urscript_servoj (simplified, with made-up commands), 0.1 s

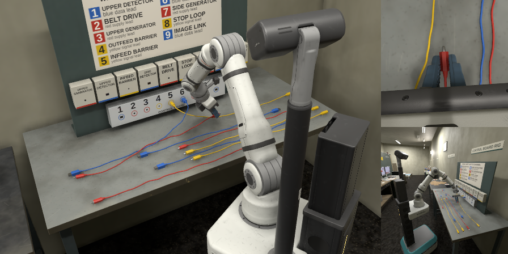R joints 29 31 103 -40 50 111, 482 -359 47, -19 -46 -87, -92 38 0, 13. Torso joints 428. Base. Camera -336 871 936, 52 -66 -54, -81 -59 -6
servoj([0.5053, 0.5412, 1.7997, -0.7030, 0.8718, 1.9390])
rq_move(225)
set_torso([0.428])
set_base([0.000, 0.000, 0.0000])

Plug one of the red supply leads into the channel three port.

servoj([0.4790, 0.4779, 1.8274, -0.7077, 0.8403, 1.8165])
rq_move(255)
set_base([0.000, 0.000, 0.0001])
